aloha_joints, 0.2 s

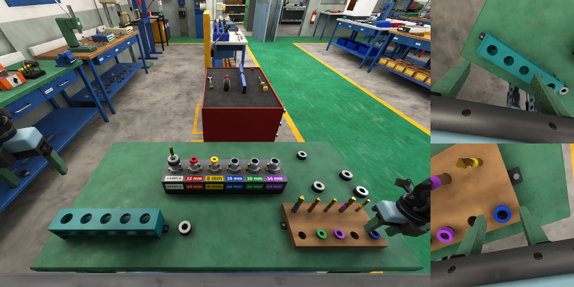R joints 76 91 -94 113 -100 66 -146, 297 -496 65, 1 1 -100, -17 -99 -1, 50. L joints 88 81 -70 114 -87 101 -127, 352 439 260, 1 1 -100, 35 -94 0, 90. Torso joints 518. Base. Head 0 42. Camera 93 0 600, 74 0 -67, 0 -100 0
[1.544, 1.420, -1.222, 1.994, -1.518, 1.760, -2.213, 0.82, 1.334, 1.584, -1.648, 1.971, -1.747, 1.154, -2.552, 0.45, 0.518, 0.000, 0.000, 0.000, 0.000, 0.734]

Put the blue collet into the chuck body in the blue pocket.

[1.544, 1.420, -1.222, 1.994, -1.518, 1.760, -2.213, 0.82, 1.311, 1.575, -1.663, 1.965, -1.765, 1.120, -2.542, 0.45, 0.518, 0.000, 0.000, 0.000, 0.001, 0.735]
